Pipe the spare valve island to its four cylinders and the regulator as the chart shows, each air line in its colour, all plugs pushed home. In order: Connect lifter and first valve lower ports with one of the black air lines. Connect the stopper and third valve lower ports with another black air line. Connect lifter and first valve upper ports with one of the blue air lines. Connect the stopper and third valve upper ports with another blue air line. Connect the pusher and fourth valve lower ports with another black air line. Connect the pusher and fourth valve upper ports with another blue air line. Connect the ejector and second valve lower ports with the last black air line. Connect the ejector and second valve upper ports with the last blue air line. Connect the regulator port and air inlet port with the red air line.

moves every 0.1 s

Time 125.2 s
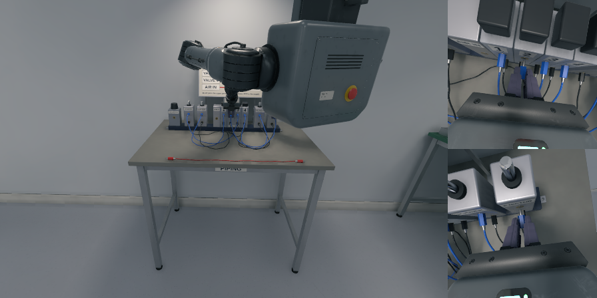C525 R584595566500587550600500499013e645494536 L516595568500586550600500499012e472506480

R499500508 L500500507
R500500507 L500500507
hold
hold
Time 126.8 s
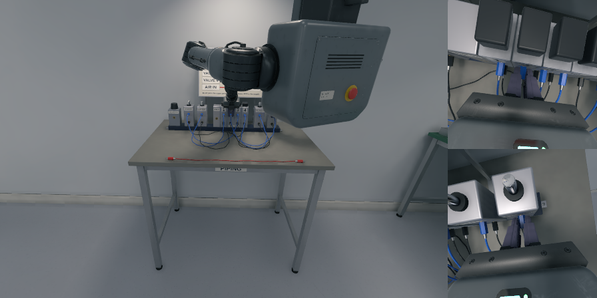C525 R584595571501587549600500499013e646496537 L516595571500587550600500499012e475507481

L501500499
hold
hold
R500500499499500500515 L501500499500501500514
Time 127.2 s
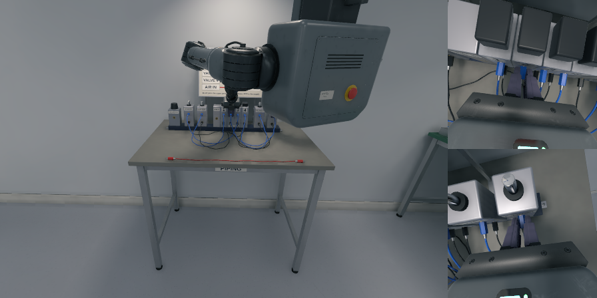C525 R584595571501587550600500499013e646496537 L516595571500586550600500499012e474507481

R500500498499500500512 L501500499500501500513
hold
hold
hold
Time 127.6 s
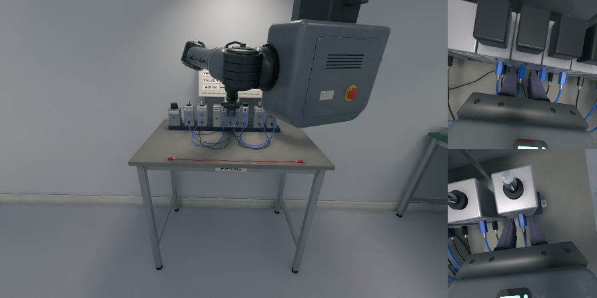C525 R584595570501587549600500499025e646496537 L516595571501586550600500498026e474507481

L499500500
R500498499 L499498499
R500494496 L500494496
R500489489501502500500 L498489488500497500500
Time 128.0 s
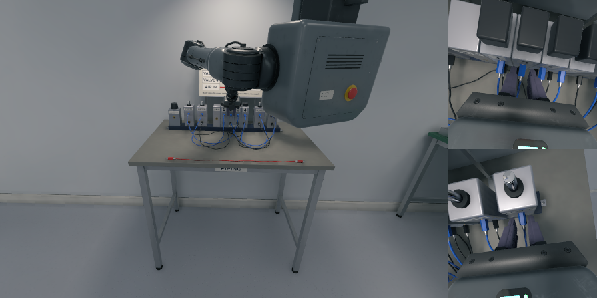C525 R584593569501587549600500498025e646495536 L516593570500586550600500499025e474506481

R501485478501506500500 L495485477500494500500
R502487466500511500500e480486500 L487488466500489500500
R503494456499518500500e461478499 L477495456500482500500
R504502450499523500500e442472495 L468503450499478500500
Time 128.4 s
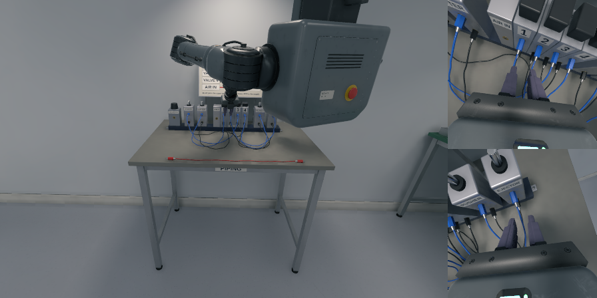C525 R584589552510587548597501478025e637488536 L509589553490586550598500520025e465502475

R506508448500525499500e433473490 L461508448499476500500
R507510447500525499500e431477484 L458510447500475500500
R507510446499525499500e436483480 L457511446500475500500
R507510446499526499500e443491479 L458512446499475500500e482498480
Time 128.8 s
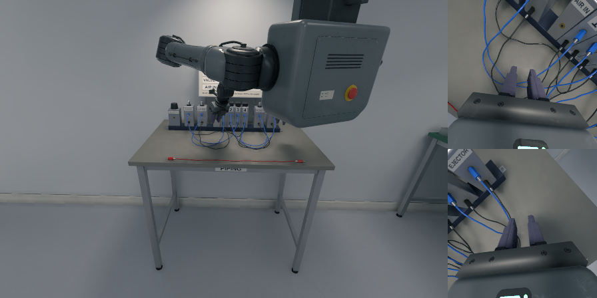C525 R587593529527587541582501443025e609478531 L490593530473586543584499554025e454503465

R507511446500526499500e451500482 L458512446499474500500e487491483
R506511445499526499500e462511488 L458511445499474500500e490485484
R505511445499526499500e468512488 L458512444499475500500e488488483
R505511444499526500500e470511487 L458512445499475500500e486497477
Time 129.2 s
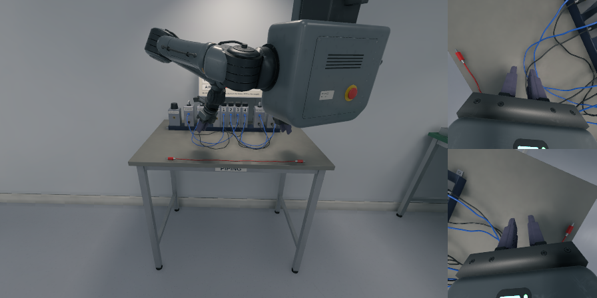C525 R589598505541587528555501416025e590481524 L471598506460587529558499582025e448498457

R505511444499525500500e476516491 L458511444499474500500e487495478
R505511445499525499500e482523497 L460511445499475501500e487495477
R505512446499526499500e486528500 L461512447499475501500e485502472
R504514453499524500500e493534505 L466514453499476500500e487508474
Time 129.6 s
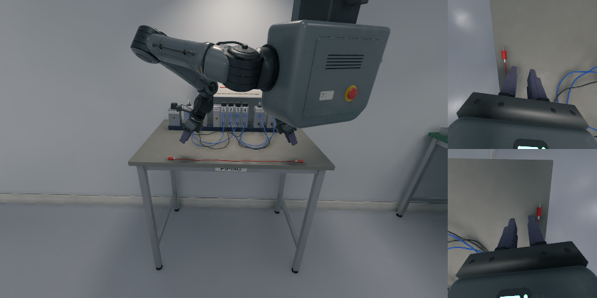C525 R590603482549587510519500402025e581490522 L453603483451587512523500597025e441498445

R502517465499521500500e499535508 L475517465500479500500e491510483
R501518479500516500500 L485518479500485500500
R501516491500509500500 L494516490499491500500
R501512497499504500500 L499511497
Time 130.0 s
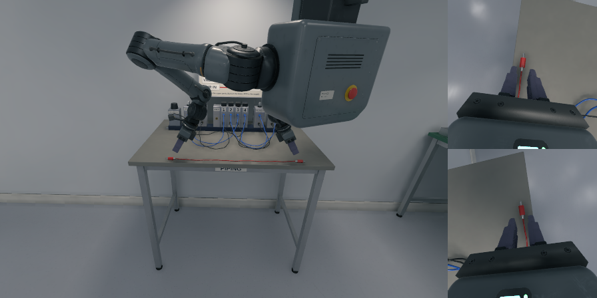C525 R591610474550587500499500400025e581502524 L448610475450587501503500600025e438502441

R500507500 L501507501500499500500
R499503500500500500500
L500501500
R500500500
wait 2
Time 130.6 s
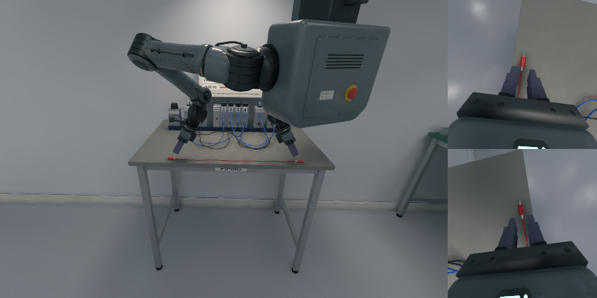C525 R591611473550586499499500400025e581504525 L448612475450587501503500600025e438503442

R505504500 L495504500
R511509501 L490509501500499500500
R517514501 L485513500
R519517501 L484516501500499500500
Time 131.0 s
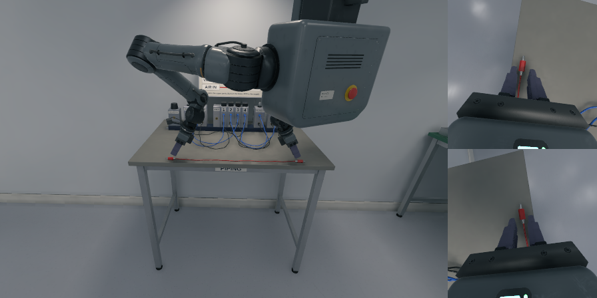C525 R594614474550587499499500400025e582507526 L445614475450587501502500600025e437505440

R513516500 L488516500
R506514500500501501500 L495514500501499501500
R501511501 L498510500e499511499
R501508501 L500507500500500500500e498511496
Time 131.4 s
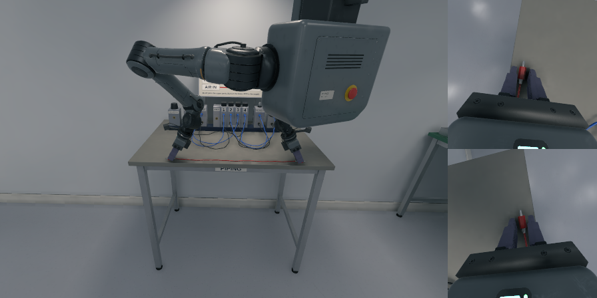C525 R599621474550587499498500400025e583513527 L441621475450586500500500600025e437510440

L499504500e498507497
hold
R500501500 L500501500
R500501500500500500475 L500501500500500500475
hold
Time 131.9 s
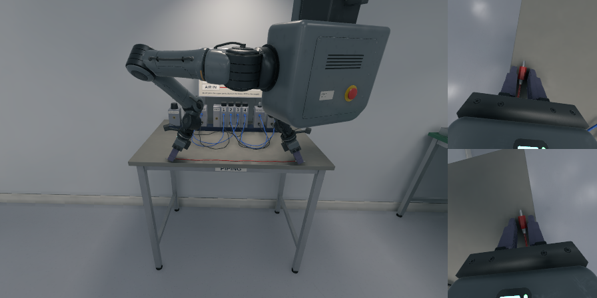C525 R599622474550587499498500400025e583513526 L441622475450586500500500600025e437511439

hold
hold
hold
L500501500
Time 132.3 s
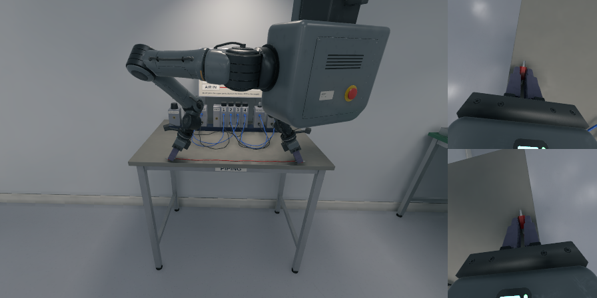C525 R599622474550587499498500400013e583513527 L441622475450586500500500600014e437511439

hold
hold
R500496499 L500495500
R499488499500499500500 L501488500500501500500
R496473501500496500500 L503473501500504500500
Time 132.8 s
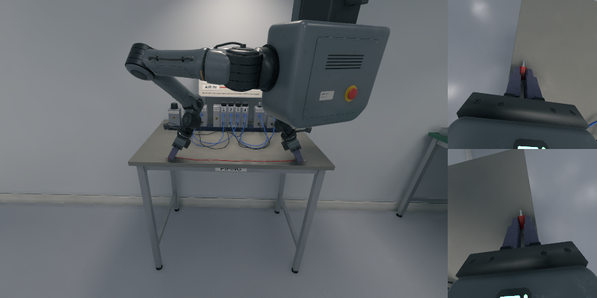C525 R599620474549587499499500400013e583511527 L441620475450587500501500600014e436510438

R492461503500492499500e496465496 L505461503500507500500
R484458510500488499500e494457491 L503458510500512500500
R474462518500485500500 L500462518500516500500
R462473529500483500500 L496474529500517500500
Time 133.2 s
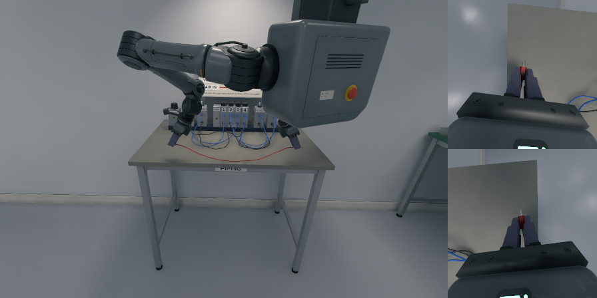C525 R592603478549587508516500401013e582494524 L442602480451587509519500598014e434501430

R453485538500482499500 L491485538500517500500
R449491543501481500500 L489490544500518500500e501495501
R447492544501481501500 L488492545500519500500e500500500
R447493544500481501500e487484481 L489493544501519500500e499506499
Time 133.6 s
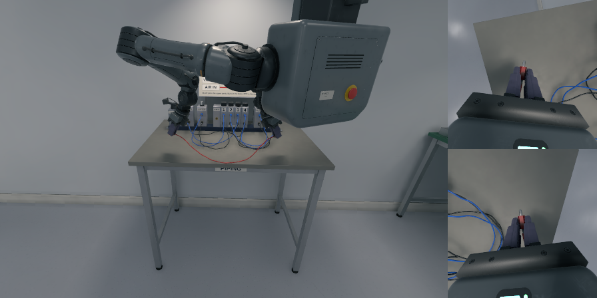C525 R573598494546587519539500408013e577485517 L439597496454587520541501591014e435500430

R447493544500482501500e486487481 L489493544501518500500
R447493544501481501500 L489493544501518500500
R447493545501481502500 L489493545501519500500
R448493544500481503500 L489493543501519500500
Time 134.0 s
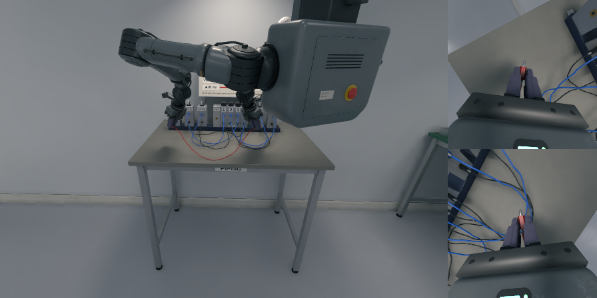C525 R547594516537587532566500425013e571481510 L434594518463587533567500574014e435500433

R448493544500480503500e493507496 L489493544501518500500
R448493544501480503500e496514503 L490493544500518500500
R448493544501480504500e498517506 L490493543500518500500
R448493544502480505500e497518505 L490493543501518500500
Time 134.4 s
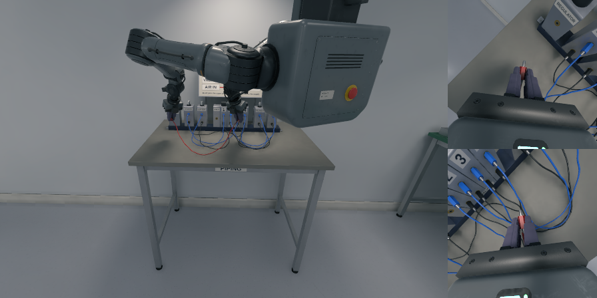C525 R525591536522589541585503447013e569486510 L429591537473587542585501552014e438500440

R448494543502480504500e496521504 L490493543501518500500e510508522
R449495542502480503500e493528503 L490494542500518500500e513510526
R453497540503481502500e491531499 L491498539500518500500
R467503528503486501500e489527495 L495503527500514500500
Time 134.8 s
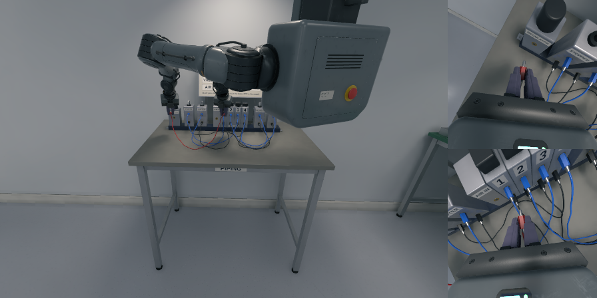C525 R503588554506588547596507475013e565498510 L425588556486587548596500527014e444503452

R479508515502490500500e491524495 L498508514500510500500
R483511509501492499500e495532498 L499511509501508500500
R483510509502492499500e496541498 L498510509501508500500e501505504
R491516510502492497500e498544497 L499515510500509500500e507512513
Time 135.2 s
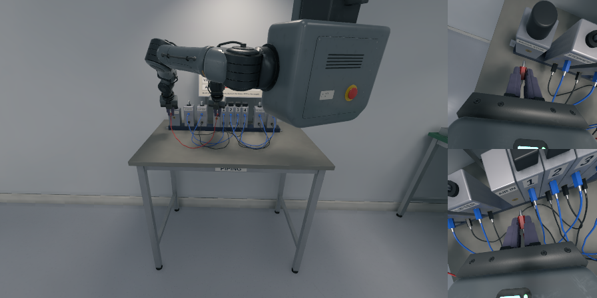C525 R494592560500587550599507488013e562512508 L424592561493586550599500513014e447506457

R497526510501492496500e501541497 L500524509499511500500
R498526509501492496500e503533498 L502524509500510500500
R497516508501495497500e502521500 L501515508500506500500
R499507507e503510502 L500506507
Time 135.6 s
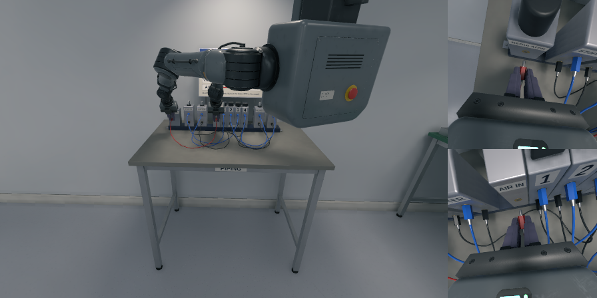C525 R494601564500587550600501498013e562526506 L425601565500587550600500499014e452514464

R500502506500500500500e503505502 L500501505
R499500503e502503502 L500500502
hold
hold
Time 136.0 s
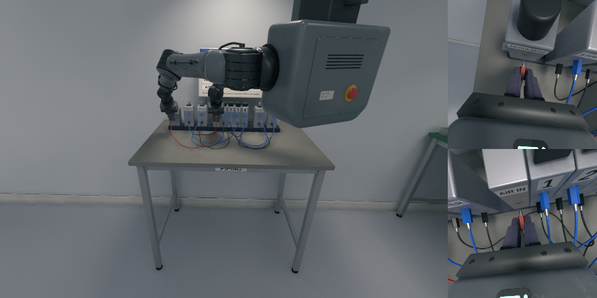C525 R494602565500587550600501498013e563527507 L425601566500587550600500499014e454515465

R500500501
hold
R500499503 L499500503
R499499507e499500499 L499500506
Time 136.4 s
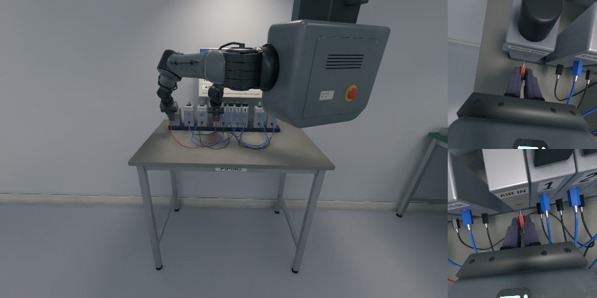C525 R494601566500587550600501498013e563527507 L424601567500587550600500499014e454515466

R499500509e499501499 L500500508
R500501508e500501500 L501500508
R499500507e501501501 L500500507
R499500507e501501501 L499500508
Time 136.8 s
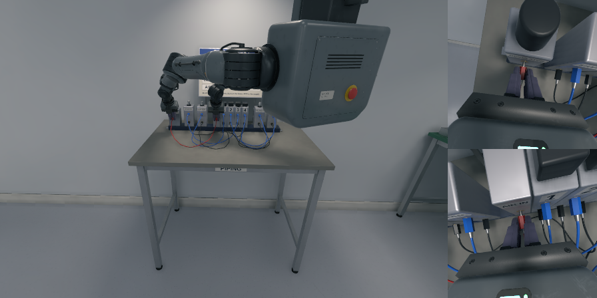C525 R494602570501587550600500498013e563527506 L425602570501587550600500499014e459518470

R499500506e501501501 L500500507
Re500501501
hold
hold
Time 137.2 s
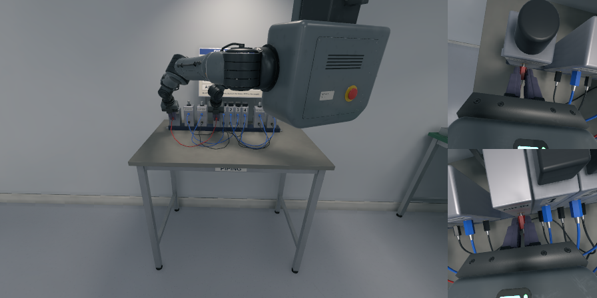C525 R494602570501587550600500498013e563528506 L425602571500587550600500499014e461519472

R500500502500499500500
hold
hold
R499499507e500500502 L499499506
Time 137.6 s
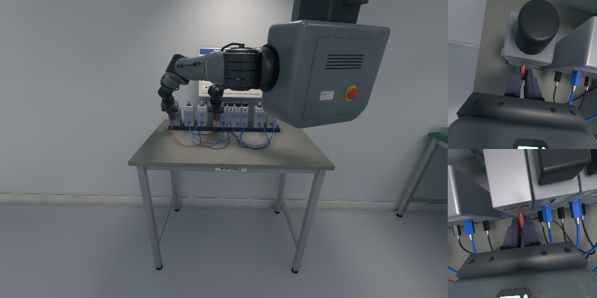C525 R494602571501587550600500499013e563528506 L425602571501587550600500499014e461519472

R499498512e501500501 L499498511
R499497514e501500501 L499497513
R499496514e502501502 L499496514
R499496511e502501502 L499496511502500501500
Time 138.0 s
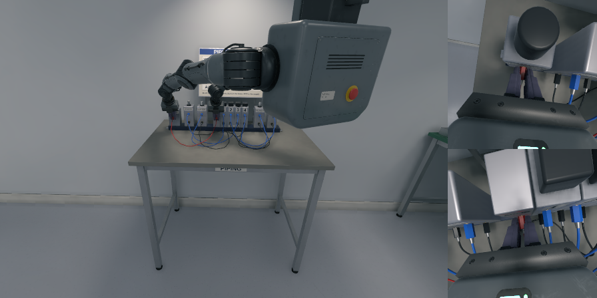C525 R494602572501588548600500499013e563527506 L425601573501588548600499499014e468524476

Re502501503 L499496509
R499498505e507507506 L499498504
R499500500e511513509 L499500499
R499500499e508510507 L500499498
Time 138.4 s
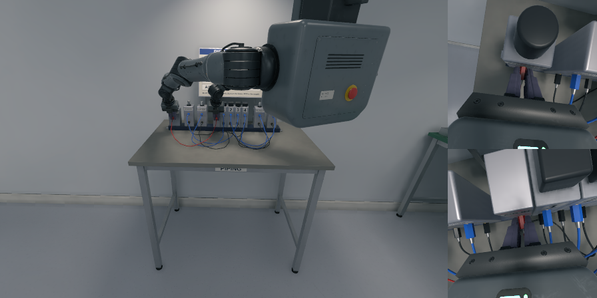C525 R494602572501587550600500499013e565530508 L425602573500587550600500499014e464521474

L500499499
R500500500
hold
L500500500500500500500
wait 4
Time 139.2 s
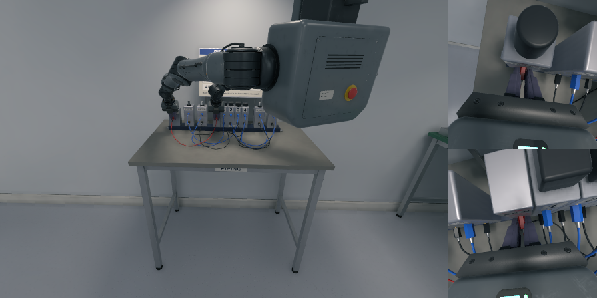C525 R494602572500587550600500499013e566531509 L425602573500586550600500499014e463521473

hold
hold
hold
R500500499500500500514 L500500500500500500514
R500500499500500500512 L500500500500500500512
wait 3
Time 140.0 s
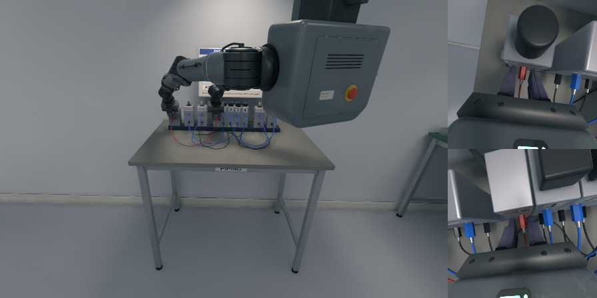C525 R494602572500587550600500499025e566531509 L425602573500586550600501499028e463521473

R500500500
L500500500
R500498498 L500498498
R500494495 L500493494
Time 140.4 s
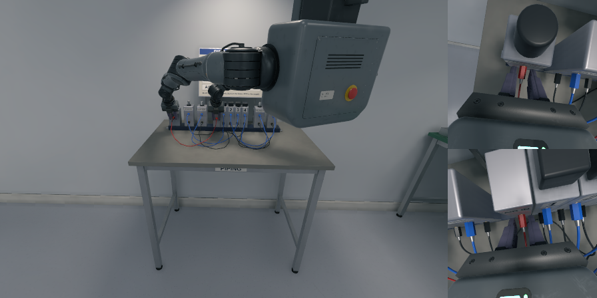C525 R494601571500587550600500499025e566531509 L425601572500586550600501499026e462520472

R500484491e507504506 L499482490
R500471488e507501507 L499470487
R501459485e503494506 L499458485
R503449484500499501500e502493504 L498450483
